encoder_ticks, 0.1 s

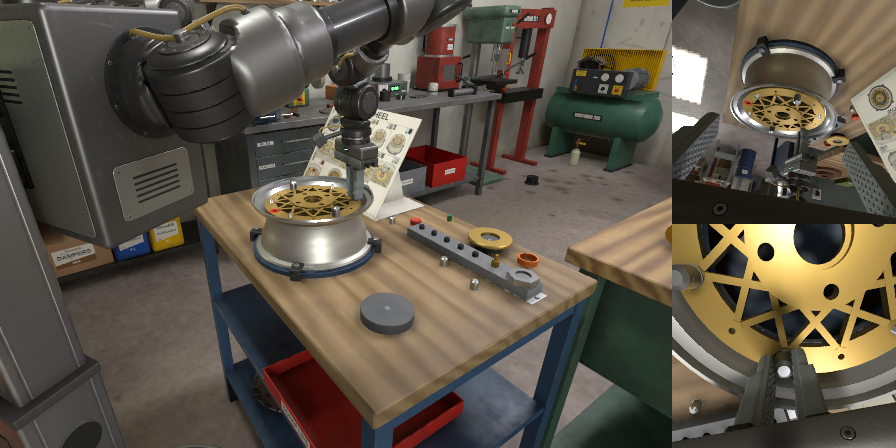R joints 112 30 -128 108 -59 11 -164, 512 -252 137, 0 0 -100, 53 85 0, 16. L joints 104 32 -92 89 -66 41 51, 535 110 307, -21 -60 -77, 94 -33 0, 110. Torso joints 795. Base. Camera -295 -621 477, 80 42 -43, 46 -89 -1
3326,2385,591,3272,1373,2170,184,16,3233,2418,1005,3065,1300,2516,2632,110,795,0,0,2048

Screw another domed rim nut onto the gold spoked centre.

3307,2397,628,3268,1340,2162,481,0,3233,2418,1005,3065,1300,2516,2632,110,795,0,0,2048
